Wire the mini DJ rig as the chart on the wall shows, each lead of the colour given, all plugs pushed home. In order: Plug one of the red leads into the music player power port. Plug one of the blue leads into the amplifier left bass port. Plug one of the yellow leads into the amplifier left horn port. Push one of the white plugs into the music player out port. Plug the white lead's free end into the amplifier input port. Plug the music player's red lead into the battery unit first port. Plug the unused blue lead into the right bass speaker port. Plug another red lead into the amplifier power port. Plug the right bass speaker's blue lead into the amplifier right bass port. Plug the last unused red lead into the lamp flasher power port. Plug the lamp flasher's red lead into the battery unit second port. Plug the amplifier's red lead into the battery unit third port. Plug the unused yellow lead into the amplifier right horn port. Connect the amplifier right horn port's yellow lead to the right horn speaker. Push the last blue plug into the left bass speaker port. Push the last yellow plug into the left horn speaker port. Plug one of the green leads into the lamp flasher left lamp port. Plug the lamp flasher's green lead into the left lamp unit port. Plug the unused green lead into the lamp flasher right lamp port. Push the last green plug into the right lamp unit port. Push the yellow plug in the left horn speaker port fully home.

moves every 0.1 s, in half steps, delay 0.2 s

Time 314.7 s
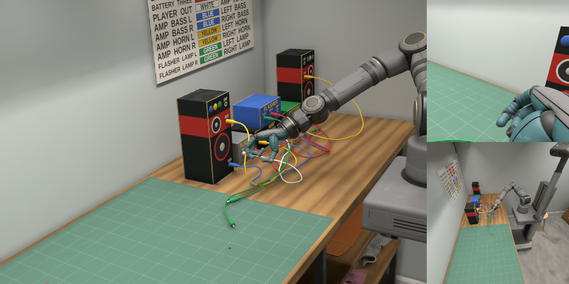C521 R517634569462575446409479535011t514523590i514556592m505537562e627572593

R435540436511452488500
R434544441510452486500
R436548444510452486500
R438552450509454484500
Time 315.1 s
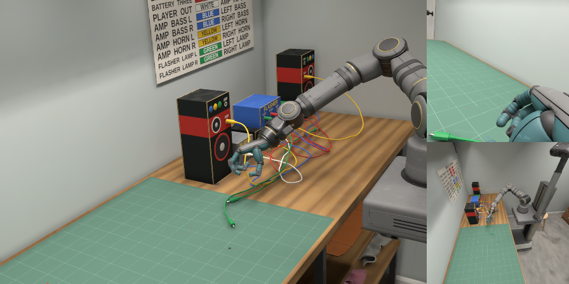C521 R506640556484581444401484505011t514523590i514556592m505537562e610575593

R449552457506460487500
R465550466504466488500
R481536477504476492500
R492520488
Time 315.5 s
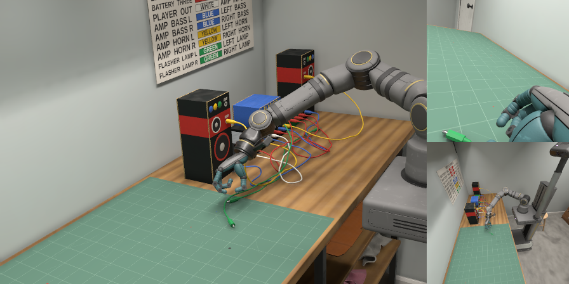C521 R497648548505584447403493479011t514523590i514556592m505537562e591582589

hold
hold
R500500500
hold
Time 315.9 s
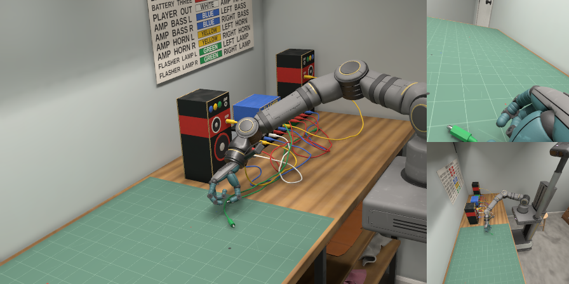C521 R495653545514585449405496469011t514523590i514556592m505537562e585586586

R501502496
R503514484
R506526470500502500500
R509540459
R509546454
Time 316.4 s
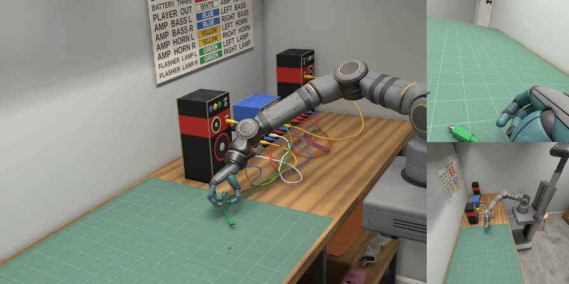C521 R495654544513585449405496469011t514523590i514556592m505537562e585586586

R508542463500502500500
R507534472
R504520486
hold
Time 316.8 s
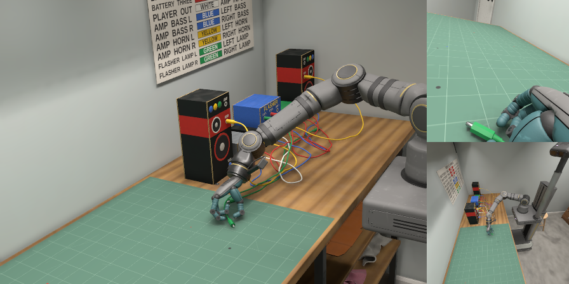C521 R496661537513585449405496470011t514523590i514556592m505537562e583588585

hold
Rt500500501i500499500
Rt500504501i501495500
hold
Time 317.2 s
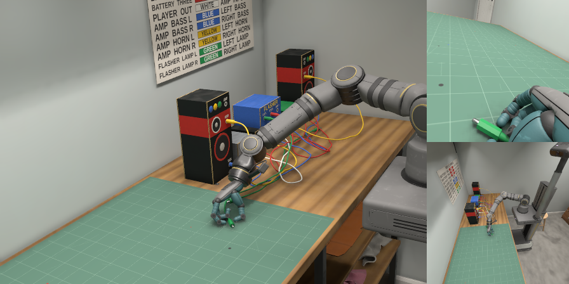C521 R496662536513585449405496470010t515523590i514556592m505537562e583589585

Ri501495500
Ri500495500
Ri500495500
Rt499502501i500495500
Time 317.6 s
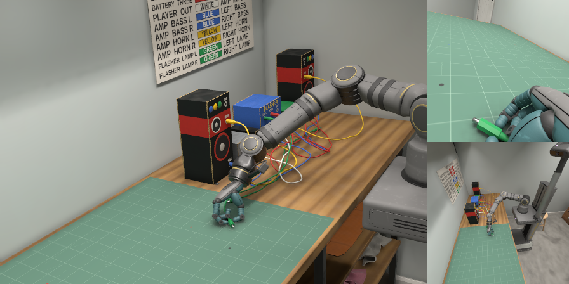C521 R496663536513585449405497470005t516526590i515551592m505537562e583589585

Rt499499500i500499499
Rt500503498i501497497m500500498
Rt500506497i502494496m500500497
Ri501494497
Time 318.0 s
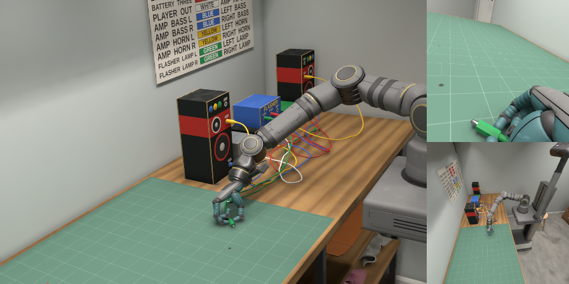C521 R496662536513585449405497470003t516527590i515549592m505537562e583589585

Rt500507498i501493497m500500497
Rm500500497
R500498500
R501494502m500500497
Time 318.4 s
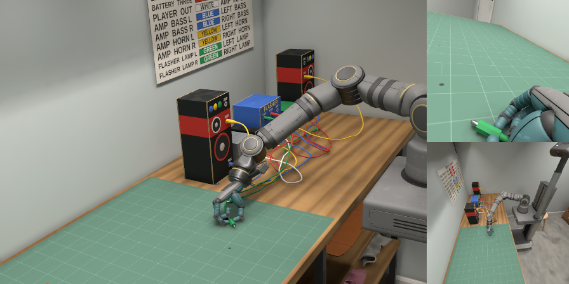C521 R496663536513585449405497470002t516528589i516547591m505537559e583589585

R499484503
R499472504t500505498i501495498m500500498
R498456507t500503499i500497499m500500498
R499446509m500501498
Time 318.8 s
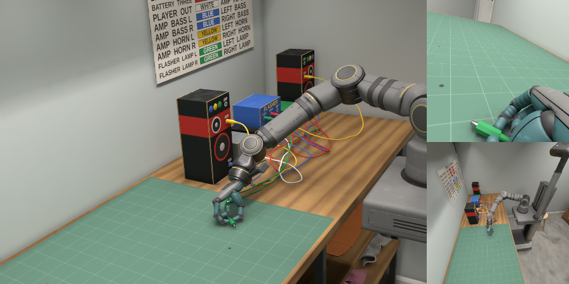C521 R496662536513585449405497470002t515528590i516547591m505537555e583589585

R498442507m500501499
R498448507t500503499
R499462504m500500501
R499478504
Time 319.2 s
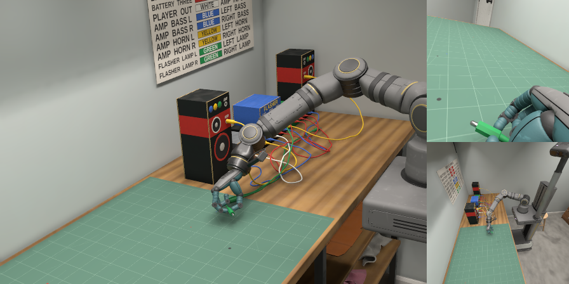C521 R496654537513585449405496470003t515527590i515548592m505538553e584584585

hold
hold
hold
R501482504504512501500
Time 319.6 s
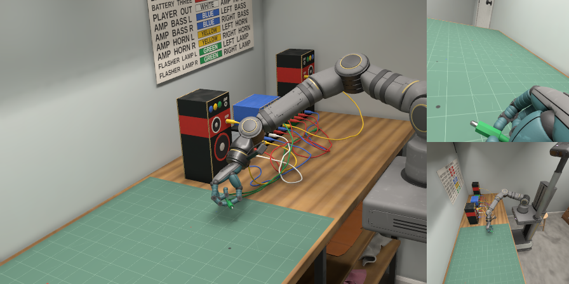C521 R496650538513585449405496470003t515527590i515548592m505537554e585581585

R503468509511524500500
R509454518515536501500
R513452525518542502500
R516454533518546504500t501504498i501496498
R515456537517548507500t501505498i501495498
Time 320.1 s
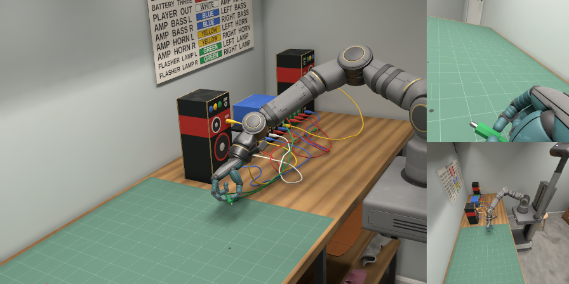C521 R496646539508587451402497480003t515527590i515548592m505537554e587574584

R516458539517548507500t501506498m500500499
R517460541515548507500t501507497i501494497
R517462543515546507500t501504498i501496498
R516462545513548508500
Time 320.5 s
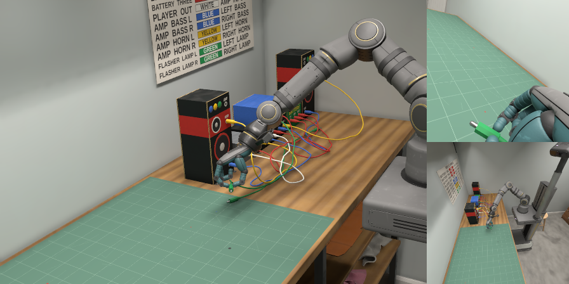C521 R498640544494591460400495505002t515527590i516547592m505537554e592557576

R517464547514548510500m500500501
R516464545512548511500
R517464547510548511500t500505498
R515462548509548514500i500495498m500500499
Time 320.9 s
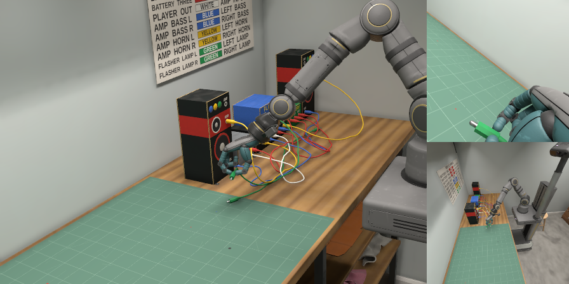C521 R500634551481594470405490530002t516527590i516548592m505537553e594543562

R515462548507548514500t500506497i500494497
R517464547505548513500t501507497i501493496
R517466549503550514500t501508497
R517468549500550513500t501508496
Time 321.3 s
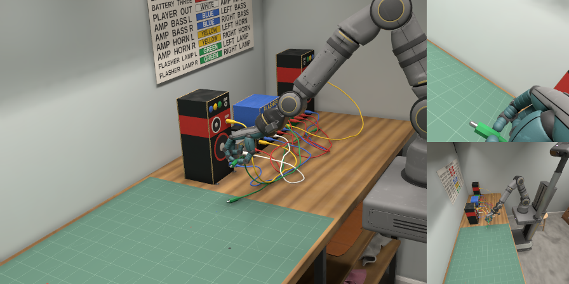C521 R502629559468593482417482553002t515528590i515548592m505537554e596536548

R516470550500550513500
R516470550498548513500t501507497
R516472550496548512500t501504498i501496498
R516472550494548513500i500496498
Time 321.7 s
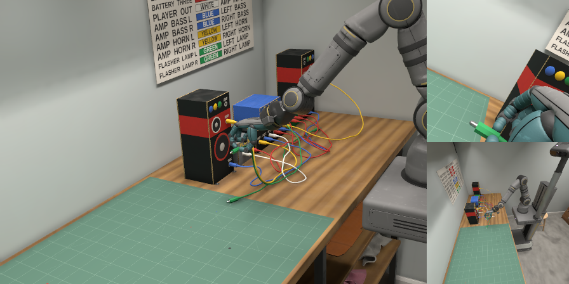C521 R504623567457590492436476573002t515528590i516548592m505537553e598534540

R516472550491548512500
R514472550489548512500m500500501
R514472550489548510500
R514472550487548511500
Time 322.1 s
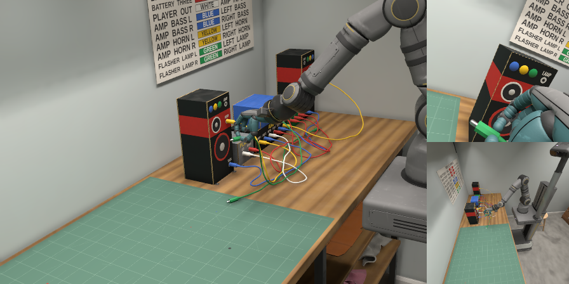C521 R506618575450587502459474587002t516527590i515548592m505537553e599533538

R514472550486548509500
R512472551484548510500
R510474552484548508500
R510474552481548507500
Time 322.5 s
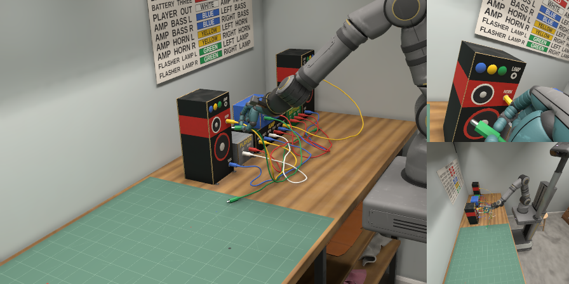C521 R508614583446584510484479596002t516527590i515548592m505537554e600533538

R508474552481546507500
R509474554480546505500
R507476555480546505500
R503478556480546503500
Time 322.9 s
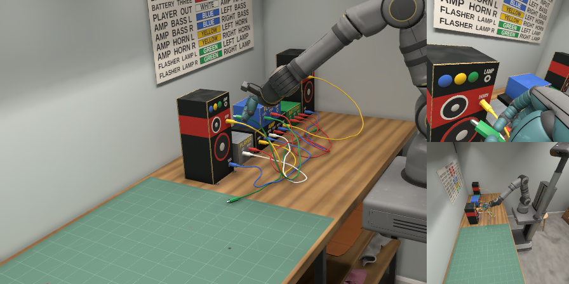C521 R510609591446583516511488599002t516527590i515548592m505537554e598534539

R501482557480546503500
R495486557479546501500
R488496555481540500500t500504498
R480504552485534499500t500505498i501495497
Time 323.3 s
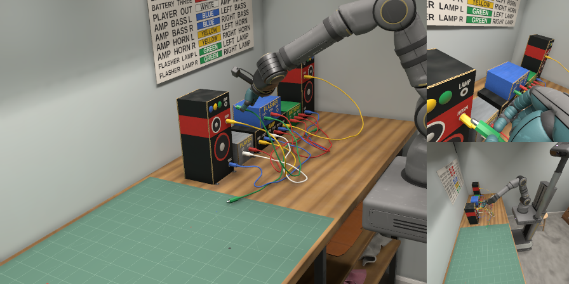C521 R510606600449584520536499593002t516527590i515548592m505537554e595536542

R479512542489522500500t500506498m500500499
R480514528t500507497i501494496
R486512515i501493496
R493506509i501494497
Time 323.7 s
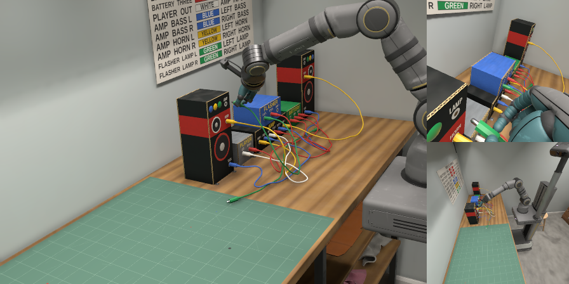C521 R508606608453586522553508584002t516527590i515547592m505537554e587541547

Rt500504498i501496498
hold
Rm500500501
hold
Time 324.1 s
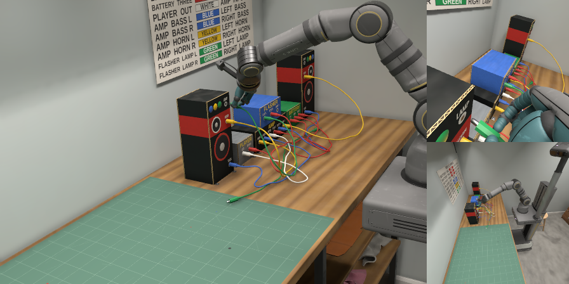C521 R506607610454586522555509583002t516527591i515547592m505537553e585543549

hold
hold
hold
R497496503494498489500
R495494504486496479500
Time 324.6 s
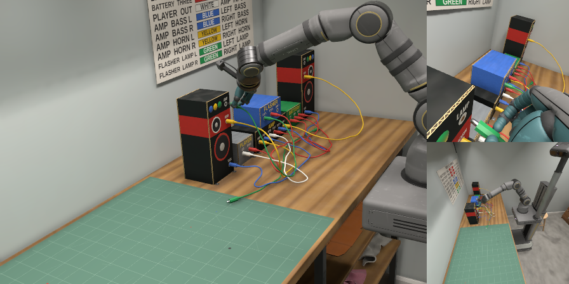C521 R506607610454586522555508583002t516527591i516548592m505537554e585543549

R491490505481494471500
R492490507479492469500
R493492505483494476500
R496496506489496487500
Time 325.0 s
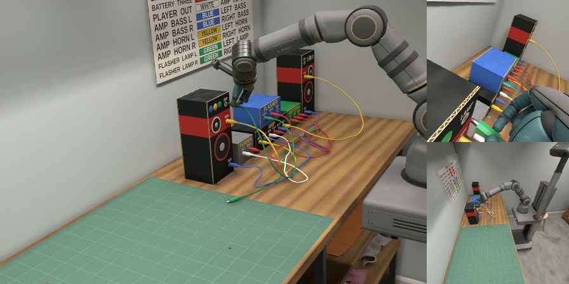C521 R506607611463591515554508584002t516527590i516547592m505537554e583545551

R495498504
R494500506
R492500507
R490500508
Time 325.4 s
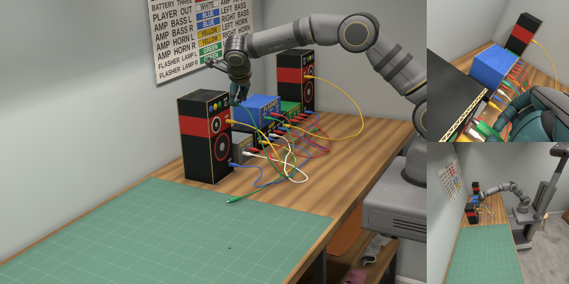C521 R505606611470595509553509584002t516527591i516548592m505537554e579549554

hold
Rt501505498m500500499
Rt501506497i501494497
Rt501507496
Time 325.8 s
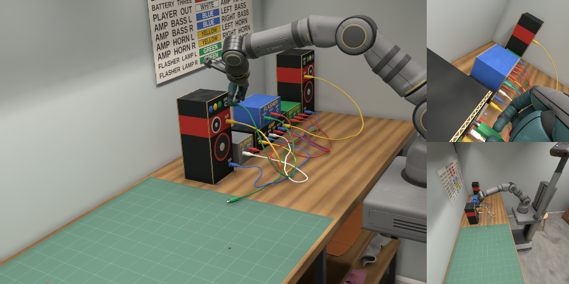C521 R504606612470595509553509584002t515527591i516548592m505537554e578550554

Rt501508496i501493496
Rt501509496i501492496
R499500503t502513493i503488492
R495500504i503488493
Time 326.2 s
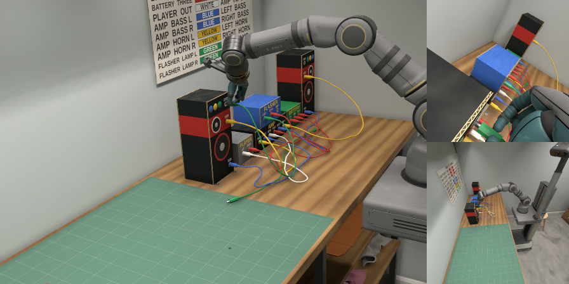C521 R504606612470595509553509584002t515527590i515548592m505537553e578551554

Rt502514492i503487491
R495500504
hold
hold
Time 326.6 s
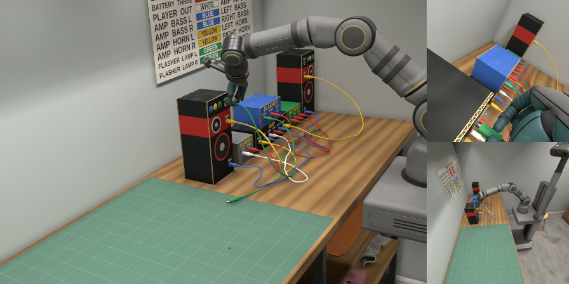C521 R503606612470595509553509584002t515528590i515548592m505537553e578551554

hold
R495502504505500509500t502515492i503486491
R492504507511502519500t502516491
R489504506516502526500
R487502507516502528500
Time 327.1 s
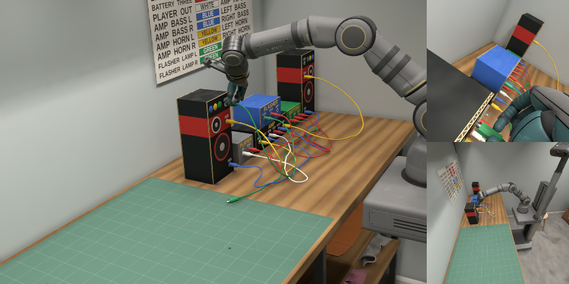C521 R503606612468594510553509584002t515528590i515548592m505537553e578551554

R486502507514502521500i503485490
R484500508
R484500508
R482500509
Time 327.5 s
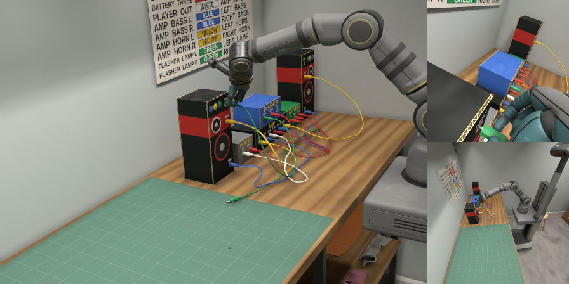C521 R502607613456588518553509584001t513528590i515548592m505537553e581547552

hold
hold
Rt506515492i503484490
hold
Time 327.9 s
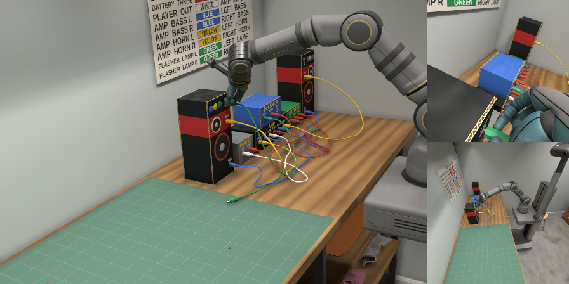C521 R501607614455587519553509584001t512529590i515548592m505537553e580548552

hold
hold
hold
hold
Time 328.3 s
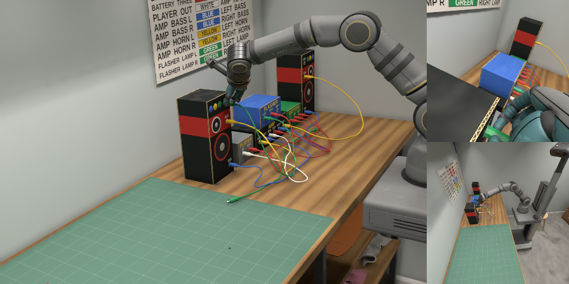C521 R500607614455587519553509584001t514529590i515548593m505537553e580548552

hold
hold
R498498501t502508496i501491495
R501498502t500501500i500499500
Rt500499500i500501500
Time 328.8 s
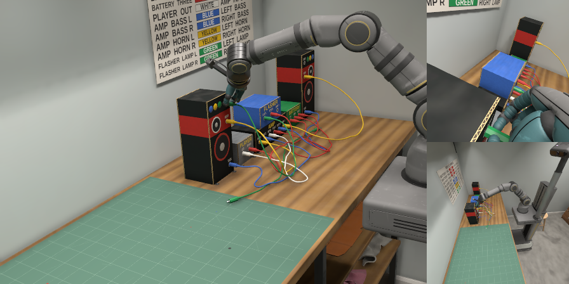C521 R500607614455587519553509584001t514529590i515548593m505537553e580548552

R503498501t500498500i500502500
R508490499t500497500i500502500
R515478495t500497500i500503500
R528460488500494500500t500497500i500504500m500500501
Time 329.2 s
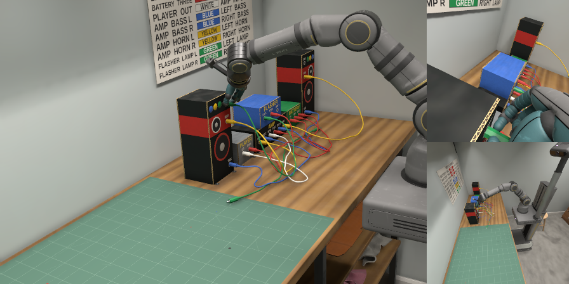C521 R500606614455587519553509584004t514527590i515550593m505537553e580548552

R538448482500486500500t501499500i500503499m500499505
R550446478502472499500m500500505
R556450474504460499500m500500505
R563458469504452499500m500500505
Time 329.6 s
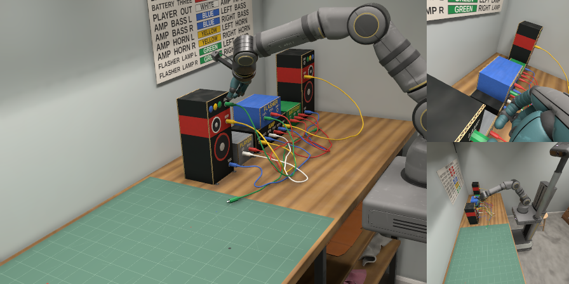C521 R504601612454587517549509587007t514525590i515553593m505537556e584544551

R568468463504450501500
R571480460504448501500m500500503
R571490460504448501500
R570500458504448501500
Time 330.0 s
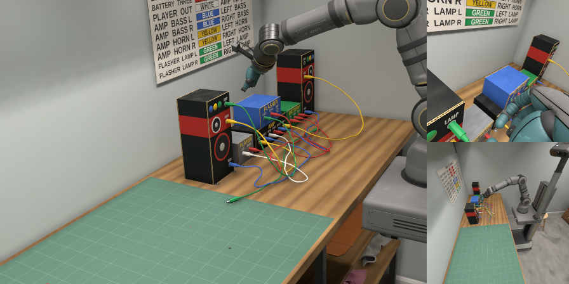C521 R514594607451587508526506596007t515525590i515554592m505536561e599535545

R568508459503450501500
R563514463503454501500
R553514470503460501500
R534510482
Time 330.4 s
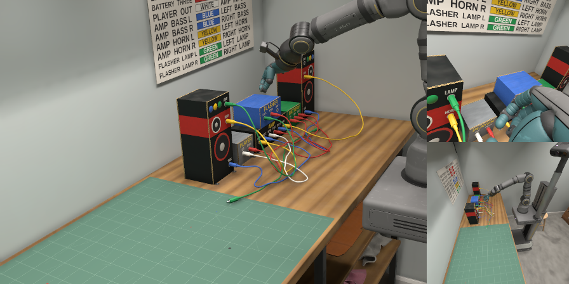C521 R525594599450587495498504600008t515525590i515554592m505537562e613530536

R518506491500486500500
R506502498500494500500
hold
hold
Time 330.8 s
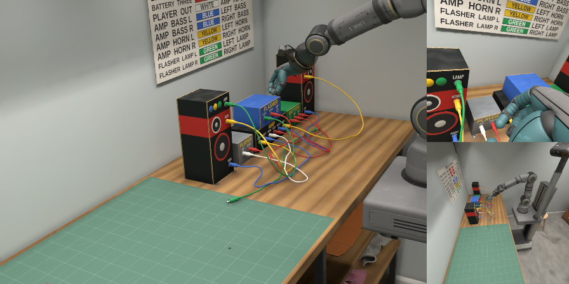C521 R531596596451586489484503599008t515525590i515554592m505537562e619529532

hold
B500504500
B500515500
B500531500
